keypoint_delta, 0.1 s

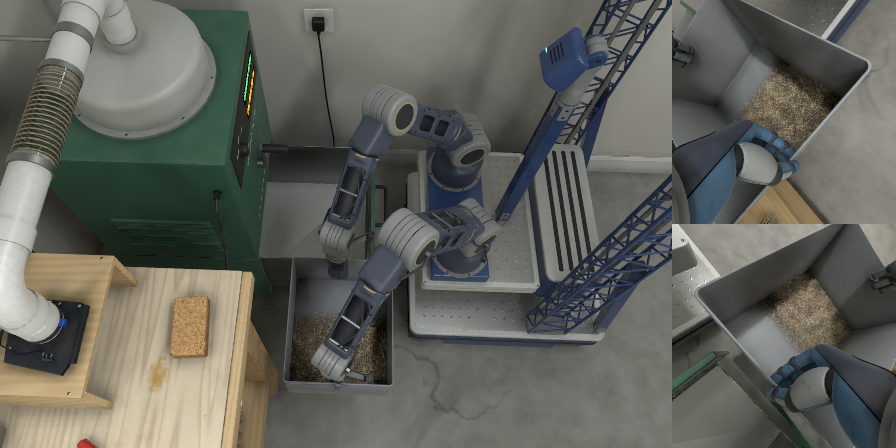R 6 1449 583, 2 83 56, -3 56 -83, 3, tips 13 31 104, 18 46 105, 3 48 105, -11 46 103. L -9 1452 249, -3 83 -56, -3 -56 -83, 4, tips 13 -34 104, 18 -50 105, 3 -52 105, -11 -49 102. Camera 1818, -1 90 44, 100 1 0

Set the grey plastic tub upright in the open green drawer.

R495453507500500498500496506t502517493i498490496m500495498r500495498 L494451507501501502501497495t501486494i499508497m500508497r500504499
